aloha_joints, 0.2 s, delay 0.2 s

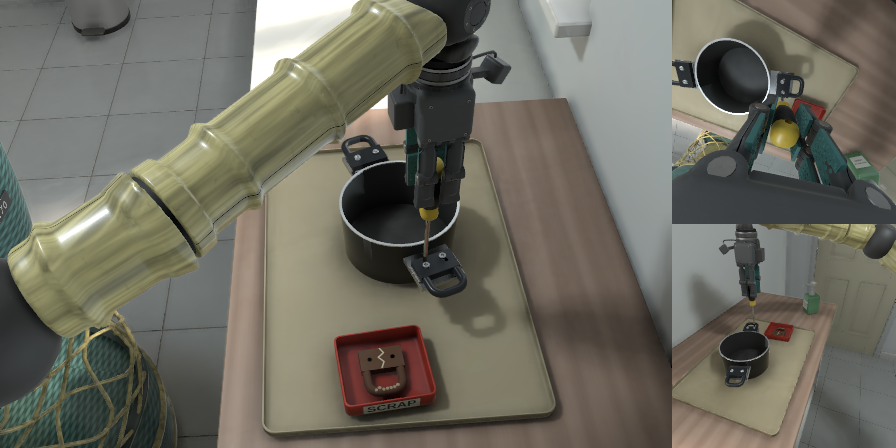R joints 116 25 83 76 111 99 -148, 837 -65 241, 0 0 -100, 33 -94 0, 27. Torso joints 434. Camera 845 -688 836, -13 67 -73, 99 14 -5
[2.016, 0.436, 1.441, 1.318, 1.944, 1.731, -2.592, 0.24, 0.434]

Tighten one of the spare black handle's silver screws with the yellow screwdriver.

[2.027, 0.440, 1.409, 1.332, 1.955, 1.705, -2.334, 0.16, 0.434]
